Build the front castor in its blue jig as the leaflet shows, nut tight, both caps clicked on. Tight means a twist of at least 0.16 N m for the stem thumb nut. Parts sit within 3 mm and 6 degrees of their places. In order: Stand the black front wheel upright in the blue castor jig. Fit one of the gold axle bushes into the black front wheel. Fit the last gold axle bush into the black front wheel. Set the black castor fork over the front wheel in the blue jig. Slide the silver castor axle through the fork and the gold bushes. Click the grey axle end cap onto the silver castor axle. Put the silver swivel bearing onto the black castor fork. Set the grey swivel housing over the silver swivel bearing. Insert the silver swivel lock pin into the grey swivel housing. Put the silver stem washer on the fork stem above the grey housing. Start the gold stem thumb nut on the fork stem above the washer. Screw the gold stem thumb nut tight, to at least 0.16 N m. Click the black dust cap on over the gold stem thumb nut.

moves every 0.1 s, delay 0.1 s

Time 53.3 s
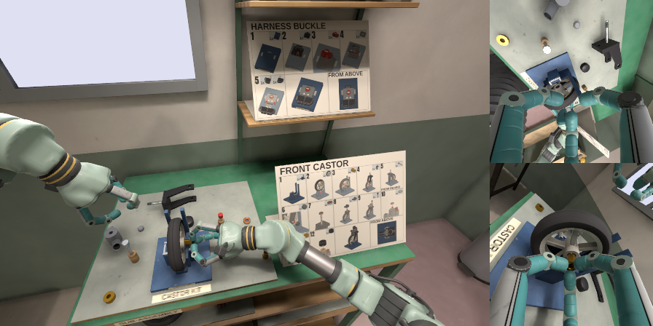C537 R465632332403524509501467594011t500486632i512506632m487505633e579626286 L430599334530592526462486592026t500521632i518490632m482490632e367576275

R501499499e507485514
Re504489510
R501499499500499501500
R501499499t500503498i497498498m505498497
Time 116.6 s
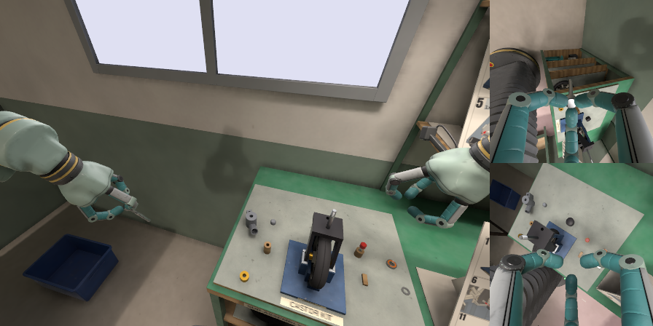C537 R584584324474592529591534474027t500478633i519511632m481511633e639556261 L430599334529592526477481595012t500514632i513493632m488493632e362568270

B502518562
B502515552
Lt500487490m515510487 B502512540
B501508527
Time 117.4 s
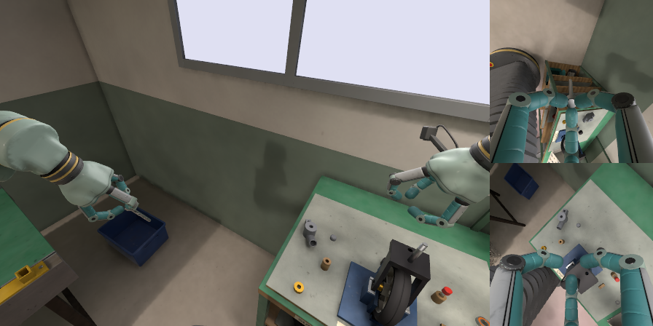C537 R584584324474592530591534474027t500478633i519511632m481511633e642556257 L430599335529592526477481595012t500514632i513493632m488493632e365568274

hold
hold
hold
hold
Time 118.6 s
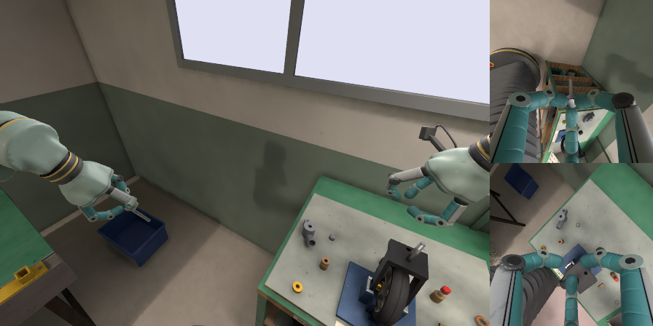C537 R584584324474592529591534474027t500478633i519511632m481511633e642552255 L430599335529592526477481595012t500514632i513493632m488493632e365568274

Re500482494
Re499482495
Re499482495 Li485510488m514511487
Re498481496
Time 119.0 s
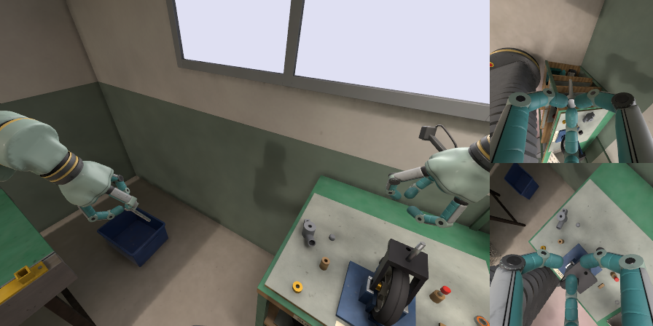C537 R584584324474592529591534474027t500478633i519511632m481511633e642546253 L430599335529592526477481595012t500514632i513493632m488493632e365568274

Re498481496
Re498481495
Re497481496
Re496479496
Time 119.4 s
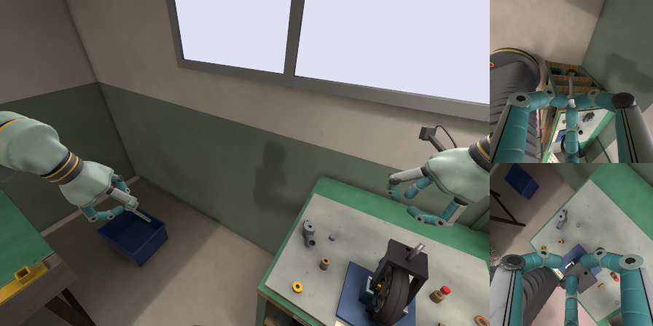C537 R584584324474592530591534474027t500478633i519511632m481511633e641541251 L430599335529592526477481595012t500514632i513493632m488493632e365569274

Re496479496
hold
hold
hold
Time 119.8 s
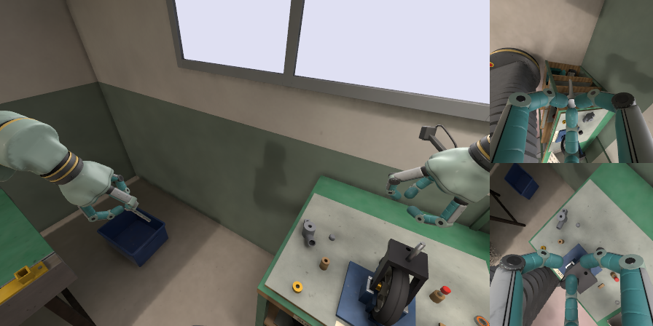C537 R584584324474592530591534474027t500478633i519511632m481511633e641536250 L430599335529592526477481595012t500514632i513493632m488493632e365568274

hold
hold
R497511505499502501500e496496509
R494524511497504502500
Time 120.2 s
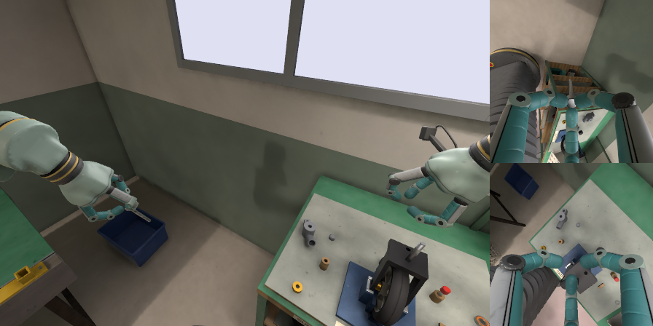C537 R584584325474592530590534474027t500478633i519511632m481511633e640536250 L430599335529592526477481595012t500514632i513493632m488493632e365568274

R490540519495507502500
R487550525494508503500
R485557528493508503500
R484560529494508503500
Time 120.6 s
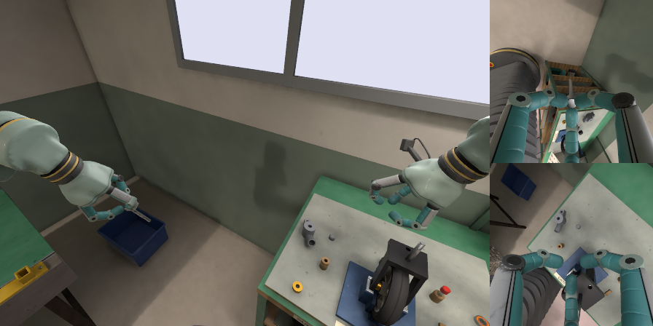C537 R580598331474593526587534465028t500478633i519511632m481511633e638536260 L430599335529592526477481595012t500514632i513493632m488493632e365568274

R484561529494508503500
R485562528494509503500 Lt500487489i486510489m514511488
R485563527495508503500e479523545
R487564525495508503500e478526543
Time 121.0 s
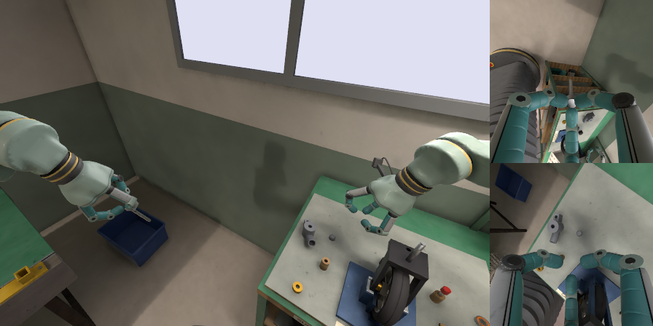C537 R576617340473594521583534455028t500478633i519511632m481511633e632542273 L430599335529592526477481595012t500514632i513493632m488494632e365568274

R489565520496506503500e480528537
R492563514497505502500e482532532
R495556508
R498546503499502501500
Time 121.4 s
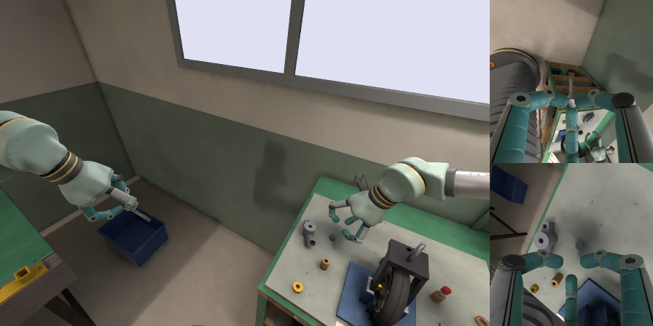C537 R573637346472594519579534449028t500478633i519511632m481511633e627551283 L430599335529592526477481595012t500514632i513493632m488494632e365568273

R500530500
R500516498
hold
hold
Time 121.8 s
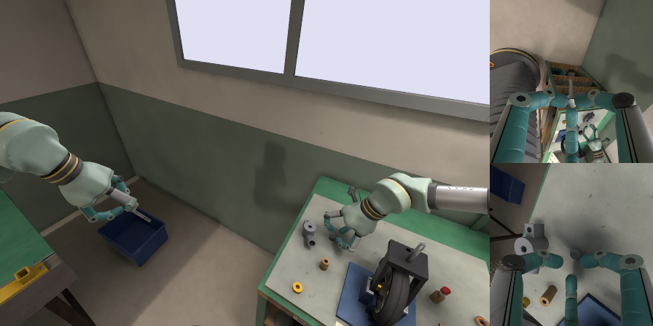C537 R572645346471594518578534448028t500478633i519511632m481511633e626555285 L430599334529592526477481595012t500514632i513493632m488494632e365569274

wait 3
R501499499
hold
hold
R500499499
hold
hold
R500508502
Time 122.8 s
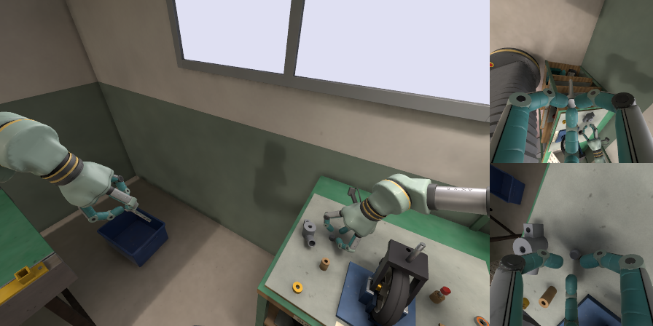C537 R572645346471594518578534448028t500478633i519511632m481511633e626556285 L430599335529592526477481595012t500514632i513493632m488494632e365569274

R499516505500501500500 Lt500486488
R499522505
R499521504
hold
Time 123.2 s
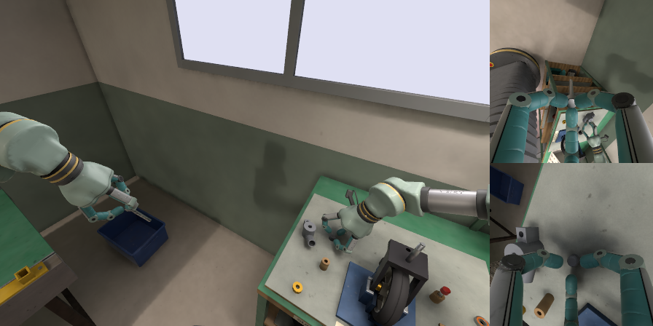C537 R572651348471594518578534448028t500478633i519511632m481511633e624559287 L430599335529592526477481595012t500514632i513493632m488493632e365569274

R500507500
R500502499501500500500
hold
hold
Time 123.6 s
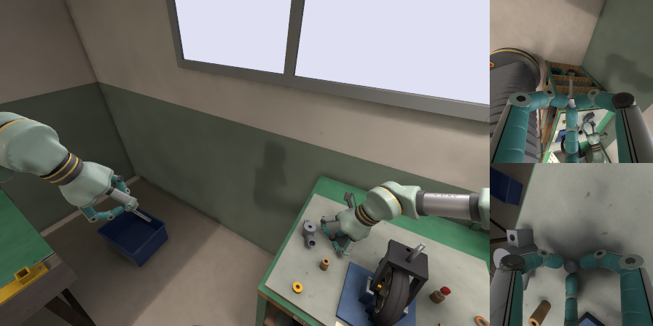C537 R572653348471594519578534448027t500478633i519511632m481511632e624560288 L430599335529592526477481595012t500514632i513493632m488493632e365569274

hold
Rt500504500i497498501m503498501
Rt500505500i496498501m504498501
Rt500505500m504498500
Rt500504500i496498500m505498500
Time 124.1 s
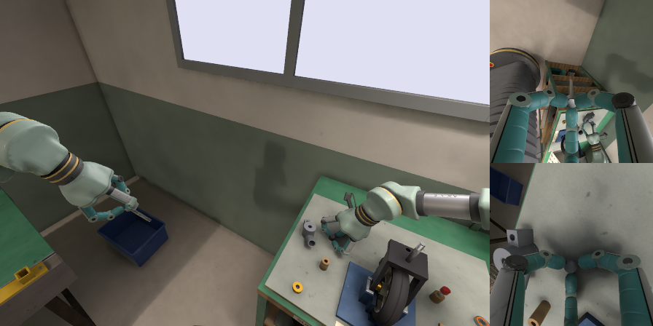C537 R572653348472594519578534448020t500483633i516509633m484509633e624560288 L430599335529592526477481595012t500514632i513493632m488493632e365569274

Rt500503500i495498500m505498500
Rt500504500i496498500m504498500
Rt500498500i496498500m499500500
Rt500501498i498499498m502498498
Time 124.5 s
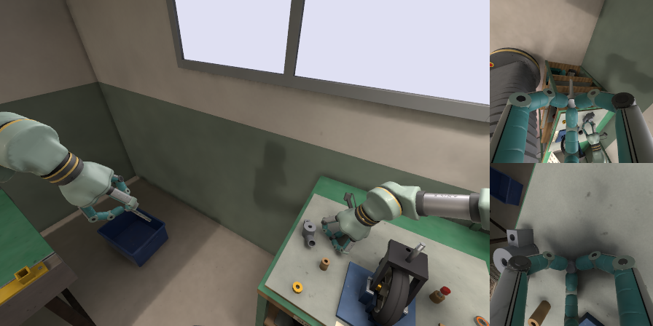C537 R572653348471594519578534448014t500485633i513508633m487508633e624560288 L430599335529592526477481595012t500514632i513493632m488493632e365569274

Rt500503497i495497496m505497496
Rt500505497m506497496
Rt500503499i497498498m505498498
hold
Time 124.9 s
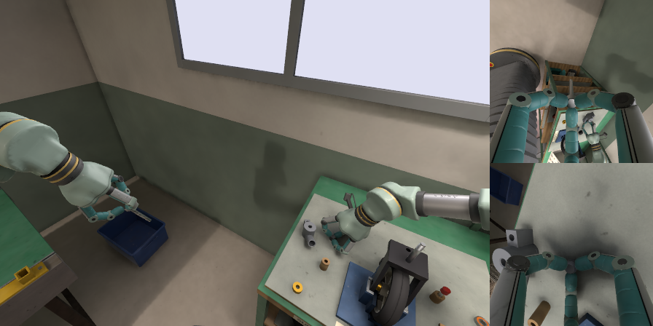C537 R572653348471594519578534448014t500485632i513507632m487507632e624560288 L430599335529592526477481595012t500514632i513493632m488493632e365569274

R500498499 Lt500486487i487511489m513511488
R500493499i496498497
R500486499
R501473499499501501500
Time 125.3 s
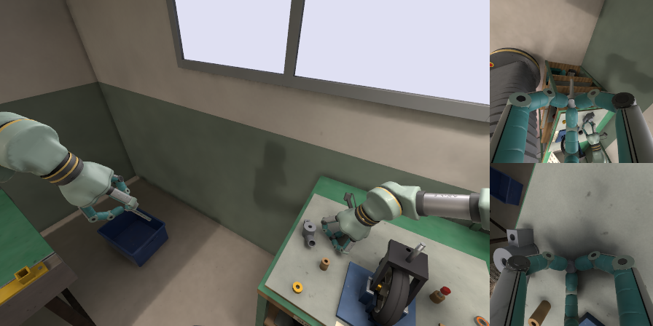C537 R572652348471594519578534448014t500485632i513507632m487508633e624560288 L430599335529592526477481595012t500514632i513493632m488493632e365569274

R502462498498503503500t500503498m504497497
R504449496495506506500i495498497
R506440495491510510500m505496497
R507433494488512512500
